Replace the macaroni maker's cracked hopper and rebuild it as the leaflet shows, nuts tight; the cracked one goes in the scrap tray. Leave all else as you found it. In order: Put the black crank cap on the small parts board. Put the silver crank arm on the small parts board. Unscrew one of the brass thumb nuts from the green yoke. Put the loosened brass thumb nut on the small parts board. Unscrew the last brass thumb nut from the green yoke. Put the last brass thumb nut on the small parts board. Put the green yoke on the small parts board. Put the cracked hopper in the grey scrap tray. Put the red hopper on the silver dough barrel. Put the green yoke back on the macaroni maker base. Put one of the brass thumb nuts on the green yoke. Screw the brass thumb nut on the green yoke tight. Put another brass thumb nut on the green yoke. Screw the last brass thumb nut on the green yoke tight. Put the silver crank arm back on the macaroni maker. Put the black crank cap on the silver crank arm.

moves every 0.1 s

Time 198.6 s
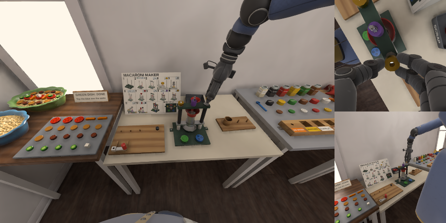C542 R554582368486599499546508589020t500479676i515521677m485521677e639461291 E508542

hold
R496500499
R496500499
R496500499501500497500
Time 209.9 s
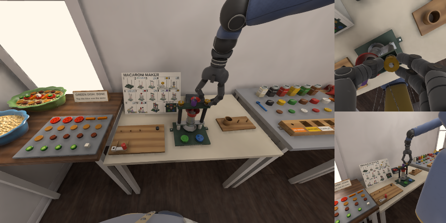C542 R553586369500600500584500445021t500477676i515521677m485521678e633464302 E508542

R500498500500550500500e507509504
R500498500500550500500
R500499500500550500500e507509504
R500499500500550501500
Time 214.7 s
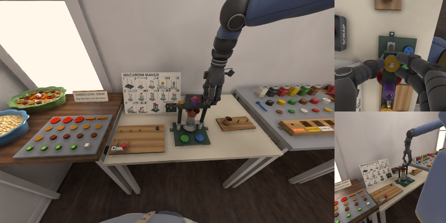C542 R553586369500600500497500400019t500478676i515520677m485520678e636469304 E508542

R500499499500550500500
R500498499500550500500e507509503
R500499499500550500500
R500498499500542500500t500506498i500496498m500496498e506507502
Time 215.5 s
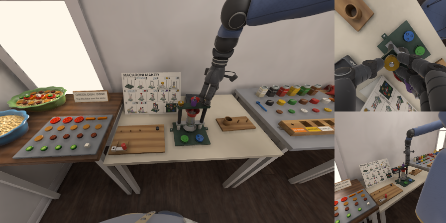C542 R553585369500600500440500420024t500476676i515523678m485523678e639473305 E508542

R498496500501452500500i500503500e495491495
R498498499500450499500m500502500e495492496
R498499499500450499500
R497499499500450500500t500499500i500501500m500502500e497494498
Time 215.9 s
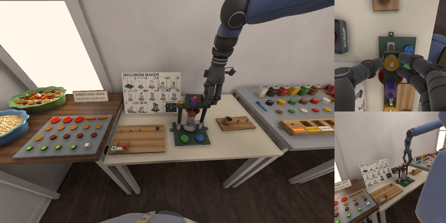C542 R553585369500600500509500400029t500474676i515525678m485525678e636468304 E508542

R497498499501450500500i500501500
R498498498501451500500t500498500e496493496
R498499498500451500500i500501500
R498499498500450499500e496493496
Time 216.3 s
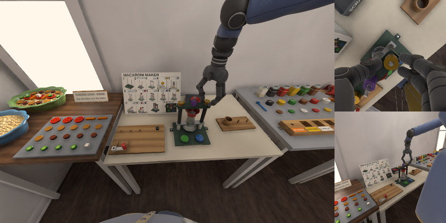C542 R553585369500600499574500433032t500472676i515526678m485526678e634465302 E508542

R499499499501450500500
R498498499501450500500e496492495
R499498498500450500500
R498499498500450499500
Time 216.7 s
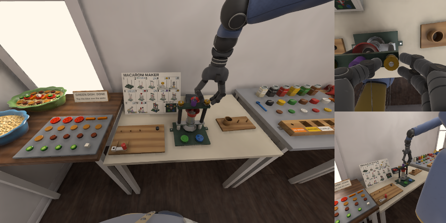C542 R552585369500600500600500500032t500472676i515527678m485526678e632461300 E508542

R499500498501451499500e495493496
R499500498501451500500
R499500497500450500500t500504500i500495500m500494500e496493496
R500502498500450500500
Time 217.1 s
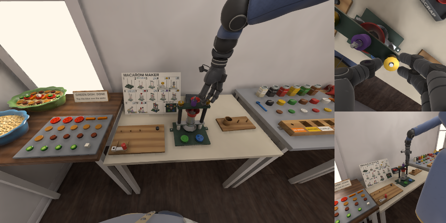C542 R553586368500600500574500568029t500473676i515525678m485524678e629458298 E508542

R500501499500454500500t500504500i500495500e495494497
R500500499500471500500t500504501i500495500m500496500
Rt500501500i500499500m500498499
Rt500506498i500496498m500495498
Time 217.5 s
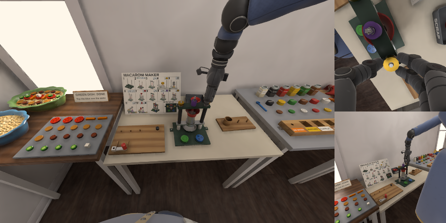C542 R553586368500600500546501589024t500475677i515522678m485521679e627456297 E508542

Rt500510496i500493497m500492497
R498499499500503500500t500511496i500492497m500491497
R498499499500520500500t500512496i500491498m500490497
R498499499500539500500
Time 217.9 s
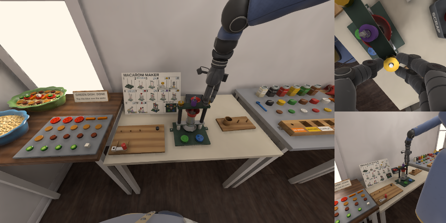C542 R553587368499600500563500578021t500477676i515520678m485521678e628457298 E508542

R498499500500548500500e506509506
R498499500500550500500i500492497
R498499500500550500500
R498499501500550500500e507511506
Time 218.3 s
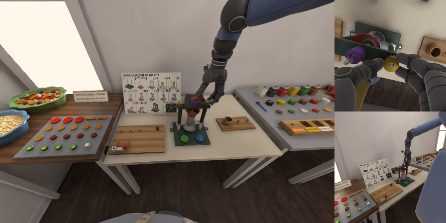C542 R553587369500600500599500515021t500477676i515520678m485520678e631461300 E508542

R499499501500550500500
R499499501500550500500e506510505
R499499501500550500500
R499499501500549500500e507510505
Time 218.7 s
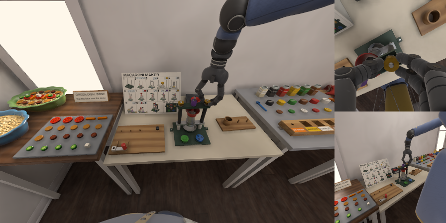C542 R553586369500600500583500445021t500477676i515520678m485521678e633464302 E508542

R500499501500549501500
R500499500500550501500e507510504
R500499500500550500500
R500499500500550500500
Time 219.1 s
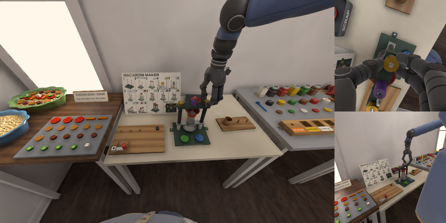C542 R553587369500600500525500403021t500477676i515520678m485521678e635468304 E508542

R500499500500550500500e507510503
R500499500500550500500
R500499500500550500500e506509503
R500499500500550500500
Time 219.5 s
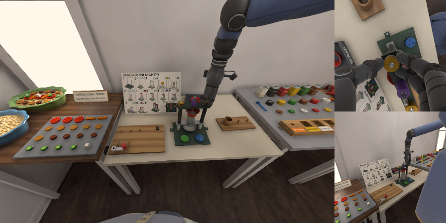C542 R553586369500600500453500412021t500477676i515520678m485521678e638471305 E508542

R500499499500548500500t500509496i500494498m500491497e506508503
R500498499500533500500t500504499i500497499m500496499
R500497499t500499500i500501500m500501500
R499496500500487500500t500498500i500502500m500502500
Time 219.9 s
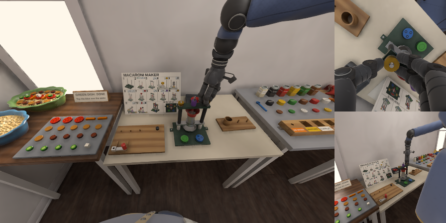C542 R553586369500600500425500434023t500476676i515522678m485523679e639473306 E508542

R499495500500465500500t500497500i500503500m500502500e498494496
R498495499500454500500t500496500i500503500m500503500e496492495
R497496499501451500500t500498500e496493497
R498498499501451499500t500499500m500503500e496494498
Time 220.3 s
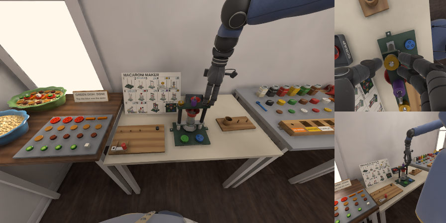C542 R553585369500600500482500402030t500473676i515525678m485525679e637470304 E508542

R498499499500450499500t500499500i500501500m500502499
R497499499500450500500i500501500e496494497
R498499499500450500500i500501500
R498499498501450500500e496493496
